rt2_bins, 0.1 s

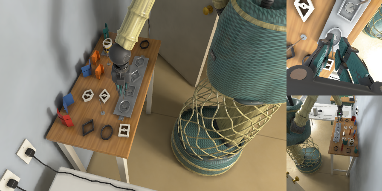R 647 83 972, 0 0 -100, -98 18 0, 15. Base. Camera 663 744 1811, -10 -59 -80, -99 15 1

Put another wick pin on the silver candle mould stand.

0 128 128 136 128 128 128 221 128 128 128
